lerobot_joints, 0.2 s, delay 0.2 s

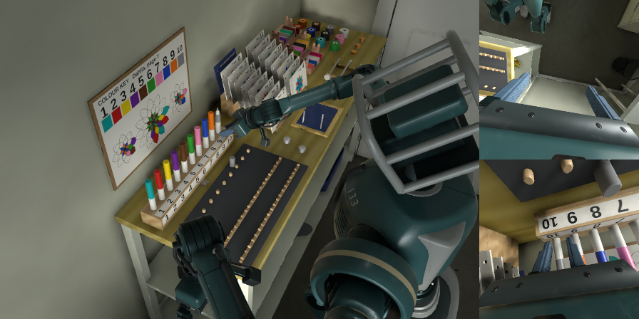R joints 78 57 -94 98 -142 47 -115, 613 -299 70, 74 0 -67, 1 100 1, 28. L joints 9 111 13 127 120 -94 39, 295 342 259, 0 0 -100, 0 100 0, 110. Torso joints 351. Base. Camera 61 661 1022, 33 -63 -70, -88 -47 0
{"right_j1.pos": 77.8, "right_j2.pos": 57.5, "right_j3.pos": -94.0, "right_j4.pos": 98.5, "right_j5.pos": -142.4, "right_j6.pos": 46.5, "right_j7.pos": -115.0, "right_grip.pos": 26, "left_j1.pos": 8.5, "left_j2.pos": 110.7, "left_j3.pos": 13.2, "left_j4.pos": 127.2, "left_j5.pos": 119.6, "left_j6.pos": -94.1, "left_j7.pos": 39.2, "left_grip.pos": 100, "t1.pos": 351.1, "forward.pos": 0.0, "left.pos": 0.0, "turn_left.pos": 0.0}

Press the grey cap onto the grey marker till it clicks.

{"right_j1.pos": 82.0, "right_j2.pos": 52.1, "right_j3.pos": -94.5, "right_j4.pos": 105.5, "right_j5.pos": -125.7, "right_j6.pos": 64.1, "right_j7.pos": -116.9, "right_grip.pos": 26, "left_j1.pos": 8.5, "left_j2.pos": 110.8, "left_j3.pos": 13.2, "left_j4.pos": 127.2, "left_j5.pos": 119.7, "left_j6.pos": -94.1, "left_j7.pos": 39.2, "left_grip.pos": 100, "t1.pos": 351.1, "forward.pos": -0.1, "left.pos": -0.2, "turn_left.pos": 0.0}
